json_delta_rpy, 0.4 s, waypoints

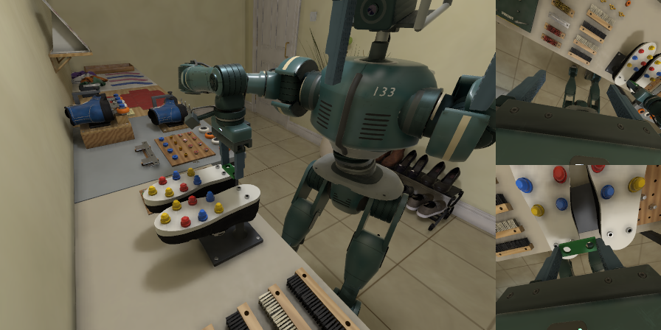R 379 -168 213, 0 0 -100, -26 -96 0, 61. L 470 151 482, 0 0 -100, 0 -100 0, 110. Base. Camera 728 203 527, -63 -58 -52, -68 74 1

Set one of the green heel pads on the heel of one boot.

{"right": {"position": {"x": -9.6, "y": 40.1, "z": -22.0}, "rotation": {"roll": 0.3, "pitch": -0.7, "yaw": -0.5}, "grip": 0.46}, "left": {"position": {"x": -0.1, "y": -0.1, "z": -0.6}}, "base": {"forward": -0.4, "left": -0.2, "turn_left": 0.0}}
